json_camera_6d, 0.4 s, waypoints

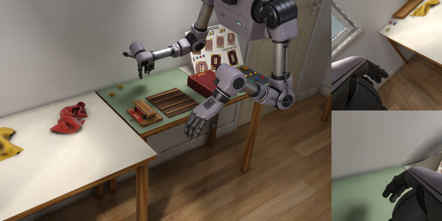R -125 -210 2004, -4 83 56, 41 -49 77, 55, tips 15 12 124, 24 82 125, 5 82 125, -11 40 66, -27 38 59. L 130 68 1296, -4 83 55, 90 -21 38, 96, tips 15 12 123, 26 -105 124, 5 -106 125, -16 -106 122, -40 -102 103. Base. Camera 1039, 4 -83 -55
{"right": {"position": [-0.125, -0.210, 2.004], "rotation": [-0.909, -0.261, 0.324, 0.414, -0.492, 0.765], "gripper": 0.055, "thumb": [0.015, 0.012, 0.124], "index": [0.024, 0.082, 0.125], "middle": [0.005, 0.082, 0.125], "ring": [-0.011, 0.040, 0.066], "little": [-0.027, 0.038, 0.059]}, "left": {"position": [0.130, 0.068, 1.296], "rotation": [-0.432, -0.511, 0.743, 0.901, -0.209, 0.381], "gripper": 0.096, "thumb": [0.015, 0.012, 0.123], "index": [0.026, -0.105, 0.124], "middle": [0.005, -0.106, 0.125], "ring": [-0.016, -0.106, 0.122], "little": [-0.040, -0.102, 0.103]}, "base": [0.000, 0.000, 0.000]}

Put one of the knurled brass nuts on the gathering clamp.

{"right": {"position": [-0.124, -0.210, 2.005], "rotation": [-0.909, -0.260, 0.325, 0.414, -0.495, 0.764], "gripper": 0.056, "thumb": [0.015, 0.012, 0.124], "index": [0.024, 0.081, 0.125], "middle": [0.005, 0.082, 0.125], "ring": [-0.011, 0.040, 0.065], "little": [-0.027, 0.038, 0.059]}, "left": {"position": [0.131, 0.069, 1.297], "rotation": [-0.431, -0.512, 0.742, 0.901, -0.208, 0.380], "gripper": 0.096, "thumb": [0.015, 0.012, 0.123], "index": [0.026, -0.105, 0.124], "middle": [0.005, -0.106, 0.125], "ring": [-0.016, -0.106, 0.122], "little": [-0.040, -0.102, 0.103]}, "base": [0.097, 0.017, -0.067]}
